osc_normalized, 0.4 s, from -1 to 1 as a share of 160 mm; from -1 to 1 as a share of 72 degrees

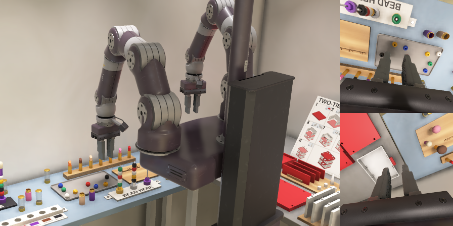R 386 -337 240, -1 0 -100, 41 91 0, 26. L 443 63 135, -2 0 -100, 9 100 0, 27. Base. Camera -883 1168 902, 64 -69 -33, -72 -69 5

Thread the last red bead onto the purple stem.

[0.000, 0.002, 0.001, 0.000, 0.000, 0.000, 0.45, 0.256, 0.228, -0.355, -0.003, -0.003, -0.023, 0.43, 0.000, 0.000, 0.000]
